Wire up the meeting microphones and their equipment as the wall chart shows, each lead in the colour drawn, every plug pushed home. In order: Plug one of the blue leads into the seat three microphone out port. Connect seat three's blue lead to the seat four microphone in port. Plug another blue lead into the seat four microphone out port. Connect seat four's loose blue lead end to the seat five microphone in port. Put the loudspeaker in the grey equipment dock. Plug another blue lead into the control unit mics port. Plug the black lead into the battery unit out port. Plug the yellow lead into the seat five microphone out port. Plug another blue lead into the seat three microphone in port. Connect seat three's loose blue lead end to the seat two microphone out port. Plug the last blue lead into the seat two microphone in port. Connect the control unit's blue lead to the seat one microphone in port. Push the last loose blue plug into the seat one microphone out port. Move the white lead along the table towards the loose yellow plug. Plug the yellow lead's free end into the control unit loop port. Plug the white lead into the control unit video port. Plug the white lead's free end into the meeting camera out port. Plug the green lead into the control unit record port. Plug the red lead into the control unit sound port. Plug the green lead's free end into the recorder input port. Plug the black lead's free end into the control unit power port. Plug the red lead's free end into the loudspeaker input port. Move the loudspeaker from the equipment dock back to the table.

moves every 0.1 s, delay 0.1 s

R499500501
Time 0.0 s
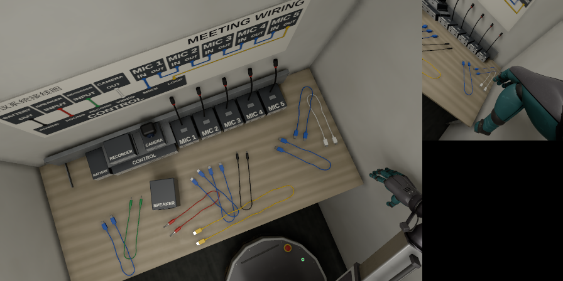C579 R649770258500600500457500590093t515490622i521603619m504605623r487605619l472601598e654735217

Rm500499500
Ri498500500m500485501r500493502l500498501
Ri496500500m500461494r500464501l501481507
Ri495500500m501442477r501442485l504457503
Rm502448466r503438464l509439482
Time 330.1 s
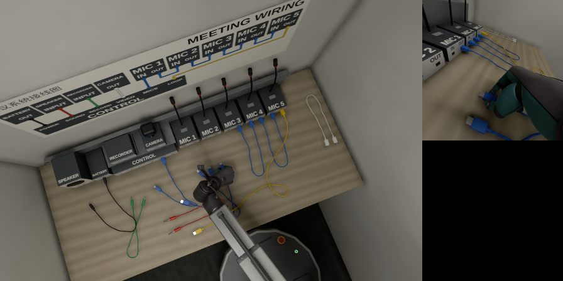C579 R511843281488594532596503528000t514536621i516561622m506533577r492529571l484529563e507788236

R519489530
R524496539
R526499543501499500500
R523500543
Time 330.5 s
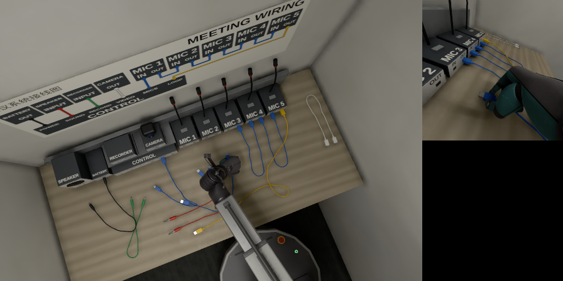C579 R520841296488594532596503529000t514536621i516561622m506533577r492529571l484529563e514786249

R518501541501500499500
R509503534501500499500
R501505528
R497504521
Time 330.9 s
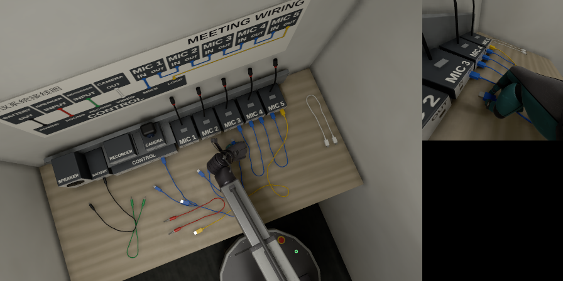C579 R524841309488594532596502529000t514536621i516561622m506533577r492529571l484529563e517787260

R496503514
R498502507
hold
hold
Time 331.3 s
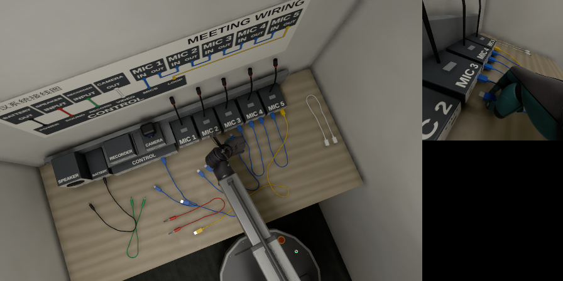C579 R523843314488594533596502529000t514536621i516561622m506533577r492529571l484529563e515789266

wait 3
R500500501
R499500502
R498500504499501499500
R497500505
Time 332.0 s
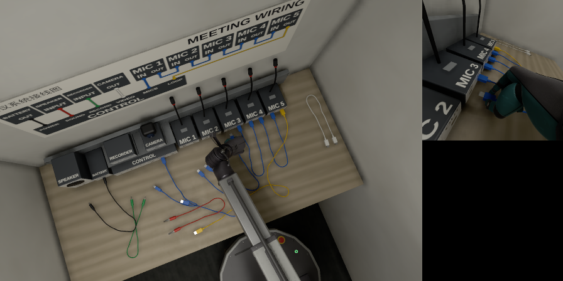C579 R523843315488594533596502529000t514536621i516561622m506533577r492529571l484529563e514789267

R497500506499501500500
R498500505499502500500
R498500505499502499500
R498500505
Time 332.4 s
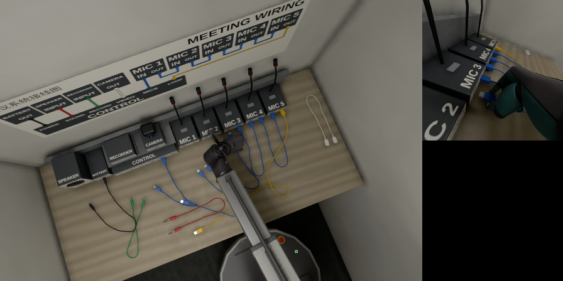C579 R522843316490594532596501527000t514536621i516561622m506533577r492529571l484529563e513789269

R498500506
R499500505
R499500504
R500500503
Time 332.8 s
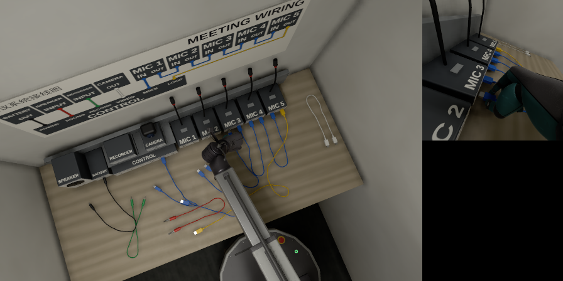C579 R521843318491594531596501526000t514536621i516561622m506533577r492529571l484529563e511789271

R500500504
R499500504
R499500503
R499500503
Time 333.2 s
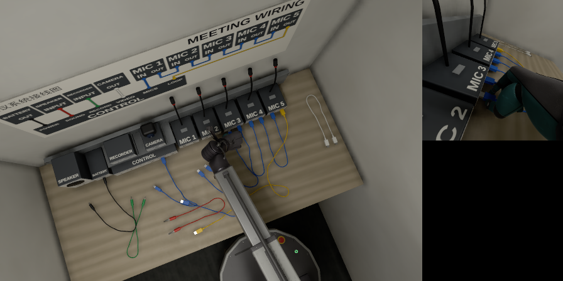C579 R520843320491594531596501526000t514536621i516561622m506533577r492529571l484529563e511789273

R499500504500501500500
R499500505500502500500
R498501506500503500500
R498501507500503500500
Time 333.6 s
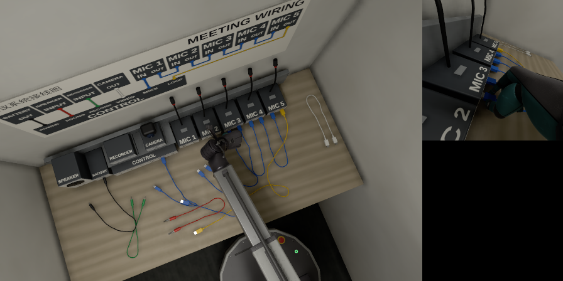C579 R520843321491594532597501525000t514536621i516561622m506533577r492529571l484529563e510789274

R497501507500503500500
R497501508500503501500
R497501508
R497501508500501500500
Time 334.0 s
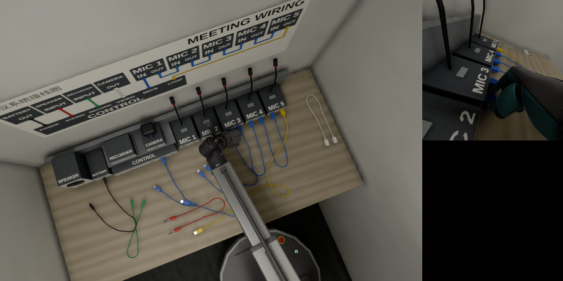C579 R519843323493595532598501520000t511536621i516561622m506533577r492529571l484529563e508790277

R497501509
hold
R499501507
hold
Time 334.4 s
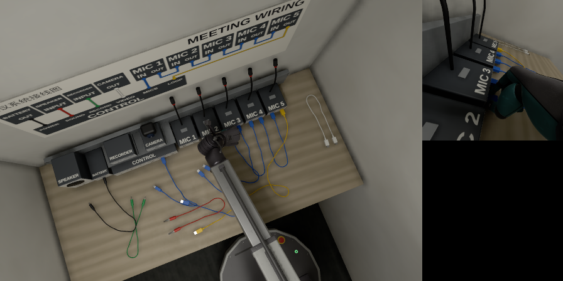C579 R519843324493595532598501519000t509537620i516561622m506533577r492529571l484529563e507790279

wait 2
R499501504t508520491i504477492l500500501
R499501503t503507498i501492498r500500499
R499501502t500499500i500501500r500500501l501500500
Rr500500501l501500500
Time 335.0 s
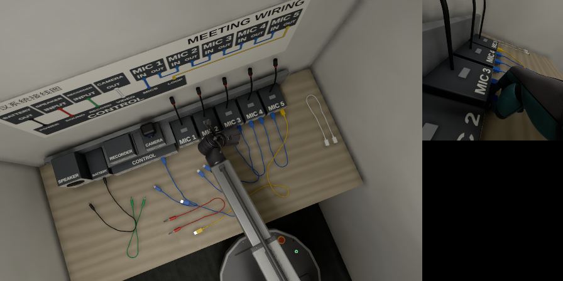C579 R519843324493595532598501519000t508536620i516563622m506533577r492529571l483529563e508790279

R500501501t500499500r500500499
R500500500t501499500i500499500r500500499
R501494498t501497500i500502500
R501487496t502491500i499506500m500501503r500500502l500501502
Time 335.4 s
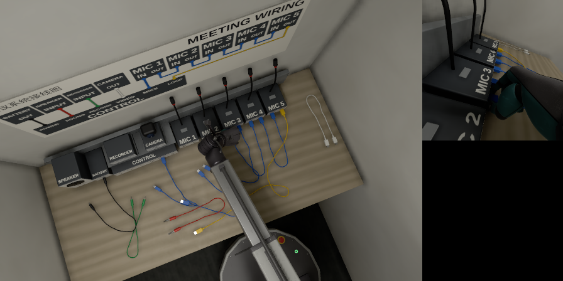C579 R518842324493595532598501520000t508534620i516565623m506533577r492529571l483529563e508789278

R502482494t504491501i499508501r499501503l500502504
R502482494t505493501i500505500m500501503l500501504
R501488496i500501500m500501503r499501503l499502505
Rt503499501m500501503r500501503
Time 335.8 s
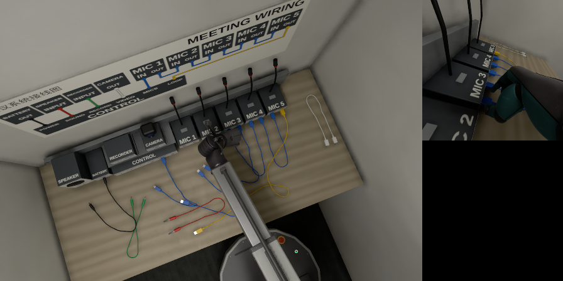C579 R519836321493595532598501520012t513526621i515571623m506534581r491530575l483530566e508783276

Rm500501503l500502504
Rm500501503l500501502
R500500499m500501503r500500501l500501502
R496498490500499500500m500501503
R492496479500497500500
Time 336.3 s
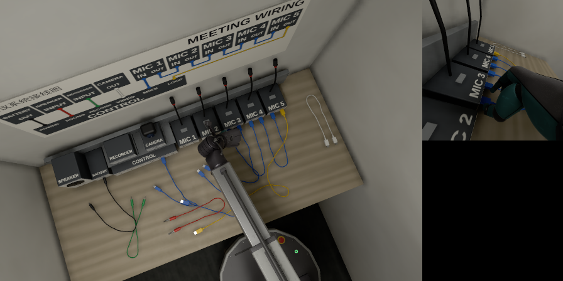C579 R518835320493595532598501520012t515525622i515570623m507535585r492531578l482532570e508783274

R489495473500491500500m500501502
R488496471500485501500
R489498471500482501500
R488499471500482501500
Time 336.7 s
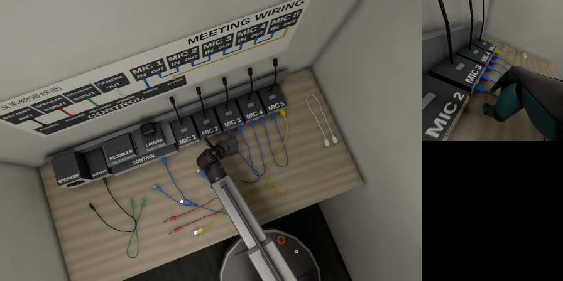C579 R514834310488594531594501534013t515525622i515570623m507536587r492531578l482532570e508781263

R488500472500482500500
R489501473500482500500
R489503472499481501500
R489504473499482501500
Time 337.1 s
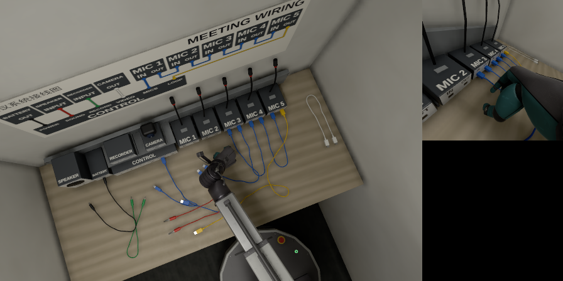C579 R508834296479594526580501560013t515525622i515570623m507536587r492531578l482532570e513781244

R489506473500482501500
R489508474500482501500
R489509475500482501500
R490509477499484501500
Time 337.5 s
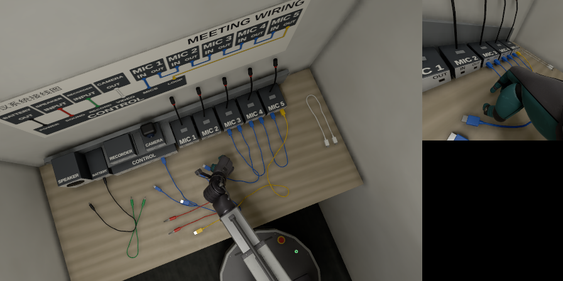C579 R503837284472594519562502579013t515525622i515570623m507536587r492531578l482532570e517783232

R493508482499487501500
R495506488500491501500
R498503494500495500500
hold
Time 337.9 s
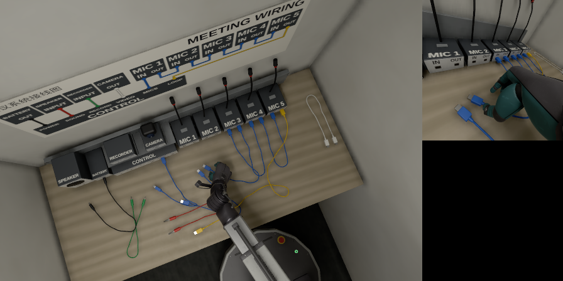C579 R501839278469594515550502587013t515525622i515570623m507536587r492531578l482532570e519784226

hold
hold
R499501501
R498502502
R497503502
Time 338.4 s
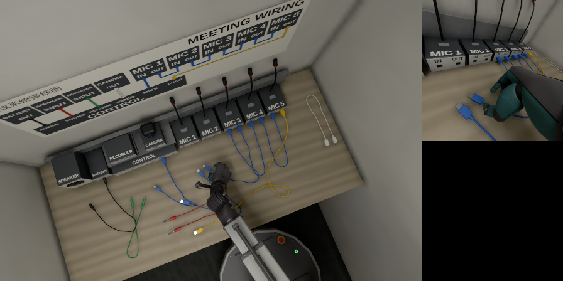C579 R500840278469594515550503587013t515525622i515570623m507536587r492531578l482532570e519785226

R496503503
R496503503
R496503503
R497503502500499501500
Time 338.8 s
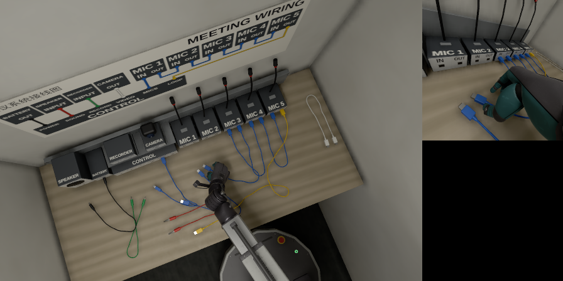C579 R499841279469594515550503587013t515525622i515570623m507536587r492531578l482532570e517786227

R496503502
R496503502
R496503503
R497504503
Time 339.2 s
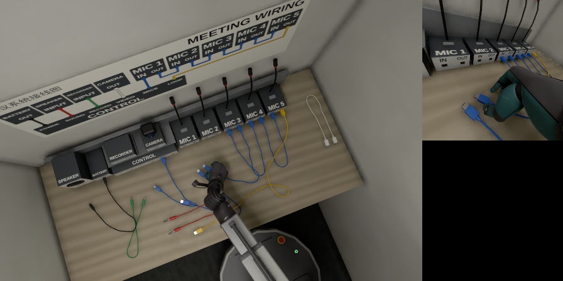C579 R497842280469594514549503587013t515525622i515570623m507536587r492531578l482532570e516787228

R497504502
R497504502
R498504502
R499505501
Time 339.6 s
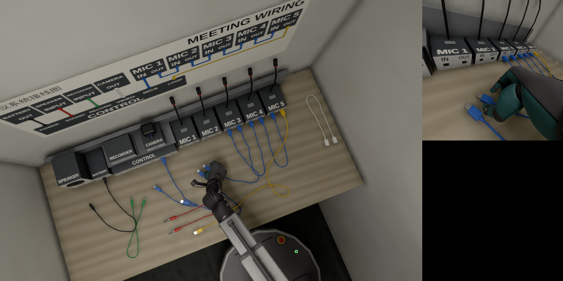C579 R496844280469594514549503587013t515525622i515570623m507536587r492531578l482532570e515788229

R500505501
R500505501
R500505501
R500505501
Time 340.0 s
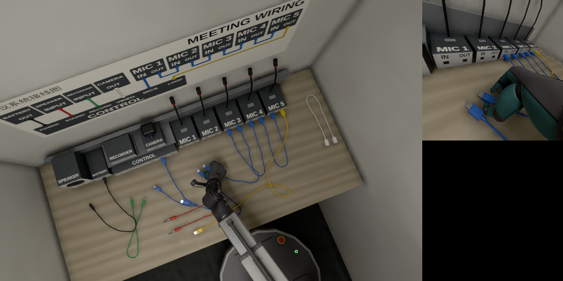C579 R495846280469594514549503587013t515525622i515570623m507536587r492531578l482532570e515790229

R500504501
R501503501
R501502500
hold
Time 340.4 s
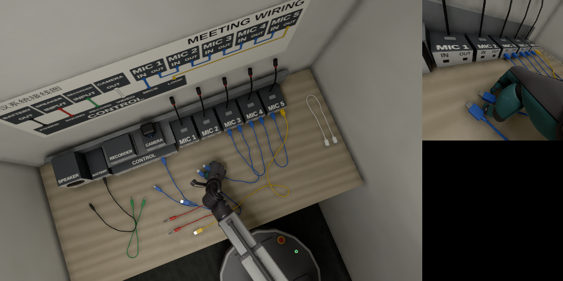C579 R495847280468594514549503587013t516526622i515570623m507536587r492531578l482532570e515791229

R500502501
Rt499499500
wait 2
R500500500t499501499i500501500
R499498499t500509498i501494499m500499498r500500497l501500499
Rt501516496i502486498m500498496r500499496l502499496
Rt502519494i502481496m500498496r500499496
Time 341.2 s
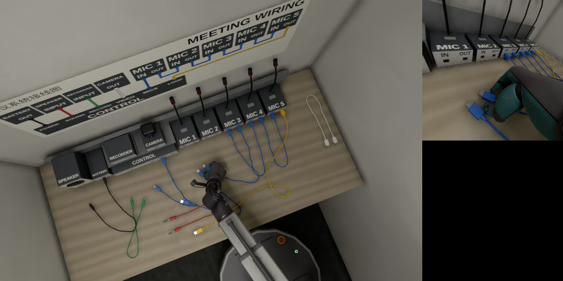C579 R495847280469594514549503587007t515530621i516567622m507536586r492531577l482532570e515791229

Rt500492502i499505501m500501501r500500501l500501502
Rt499488502i498509501l500501502
Rt500496502i500505501l499501503
Rt501512497i502490498m500499498r500500498l500500499
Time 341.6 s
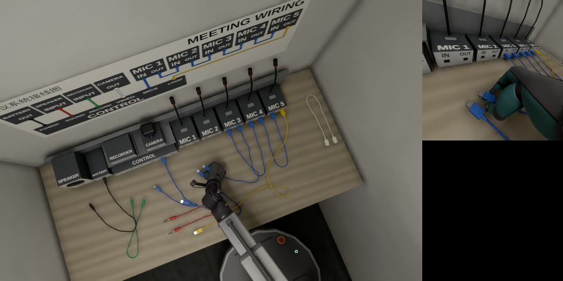C579 R495847280469594514549503587010t515527621i515569623m507536586r492531578l482532569e515791229

Rt502524492i503478494m500498496r500499496l501499496
Rt500501501i500499500m500500501r500500501l500501502
Rt500502500i500499500m500501502r500500501l500501502
Rt501513496i502487497m500500499r500500499l501500500
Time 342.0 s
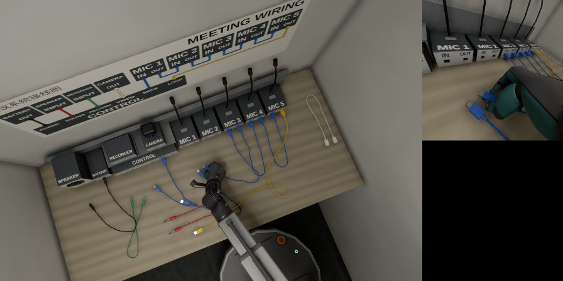C579 R495847280469594514549503587001t515534621i516564622m507535585r492531577l482532568e515791229

Rt503525488i504475491m500498496r500499496l501499496
Rt504526487i505473490l502499496
Rt504526487i505472489m500498496r500499496l502500496
Rm500499496r500499496l501500496
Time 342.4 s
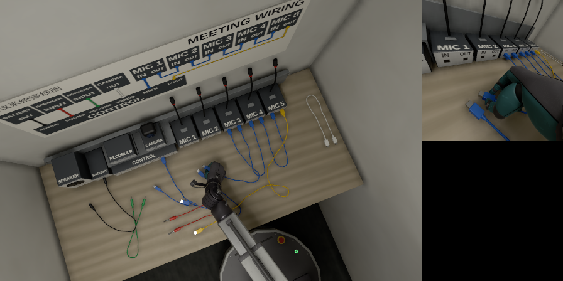C579 R495847280469594514549503587000t515536620i516562622m507534582r492530574l483531566e515791229

Rm500499496r500499496
Rm500499496r500499496l500499496
Rm500499496r500499496l501500496
Rm500499496r500499496l502499502
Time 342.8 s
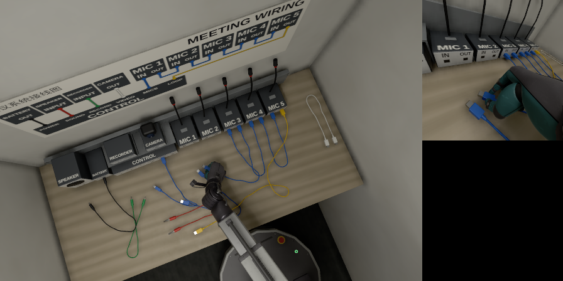C579 R495847280469594514549503587000t516536620i516562622m507533577r492529570l483531561e515791229

Rl501499503
hold
Rl501499503
Rl501500503
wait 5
R502491502500503500500
R505482505500506500500
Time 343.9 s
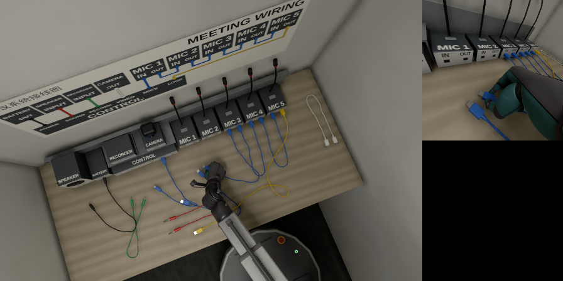C579 R495846280469594515549503587000t516536620i516562622m507532574r492528569l484529561e515791229

R510483512500512499500
R515491518500517499500
R517496522501519499500
R518498523501519499500
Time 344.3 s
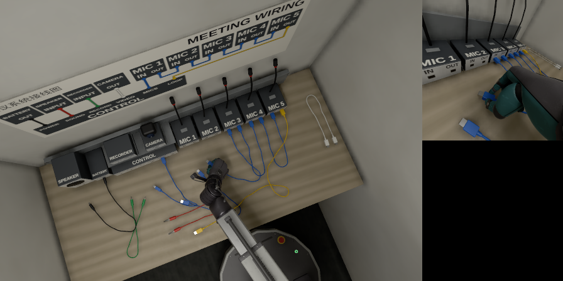C579 R500841285473594520565502576000t516536620i516562622m507532574r492528569l484529561e513786232

R518500523501519499500
R518501523500519499500
R516501525500519499500
R513501526500519499500
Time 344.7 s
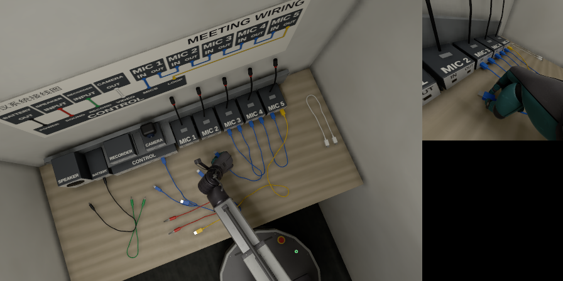C579 R507841295480594527583501556000t516536620i516562622m507532574r492528569l484529561e510786242

R507503526500519499500
R502505525500517499500
R498505521500511499500
R496504516
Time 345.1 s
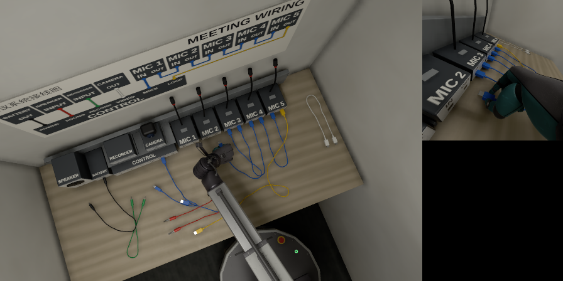C579 R509842307489594532595500532000t516536620i516562622m507532574r492528569l484529561e503789259

R497502508
R499501503500500500500
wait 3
R500500501
R499500503500501500500
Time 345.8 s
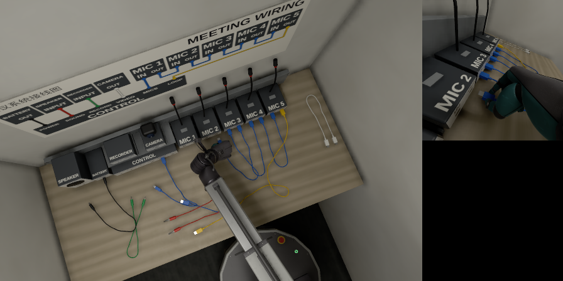C579 R509843309490594532595500531000t516536620i516562622m507532574r492528569l484529561e502789261

R498499505
R498499505499501499500
R498500505
R498500505499501499500
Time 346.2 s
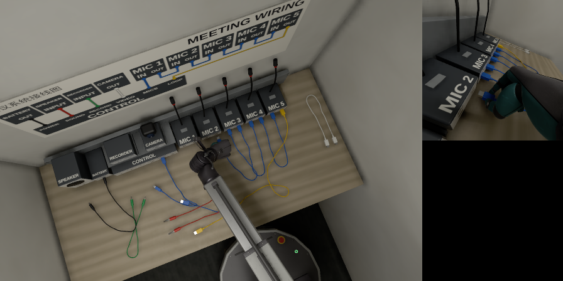C579 R508843310491595531595499530000t516536620i516562622m507532574r492528569l484529561e500789264

R498500504
R498500504
R499500505
R500500505
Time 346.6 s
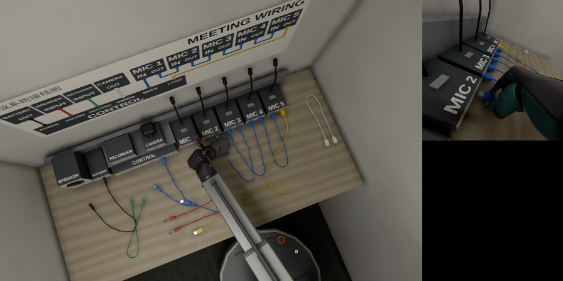C579 R507843312492595531596498529000t516536620i516562622m507532574r492528569l484529561e499790265

R500500504
R499500503
R499499503
R499499504
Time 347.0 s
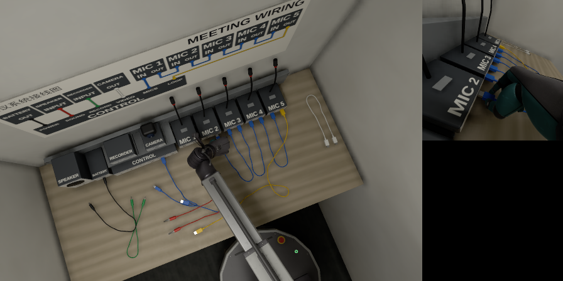C579 R506843313492595531596498530000t516536620i516562622m507532574r492528569l484529561e499790267

R499500504
R499500504500501500500
R499500504500502500500
R499501505500503501500
